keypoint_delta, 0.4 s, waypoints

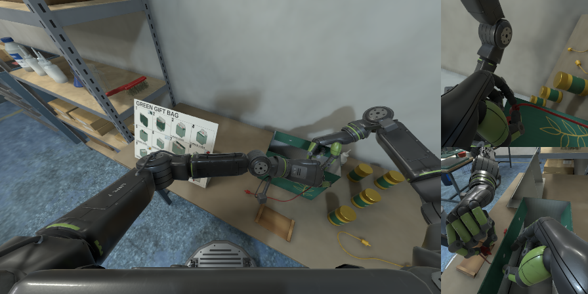R 338 439 285, -28 76 -59, -90 0 44, 15, tips 15 26 124, 15 68 126, 6 44 74, -10 40 66, -21 40 60. L 315 448 232, 71 65 28, -68 51 53, 3, tips 18 -33 107, 19 -58 108, 7 -45 62, -10 -43 56, -22 -42 51. Base. Head 0 50. Camera 1413, 0 77 64, 100 0 0

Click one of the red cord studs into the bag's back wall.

R500500500496500502504500498t500500500i500500500m500500500r500500500l500500500 L500500500503498498497502502t500494496i501508495m500501501r500500500l500500500 B500500500 E500500
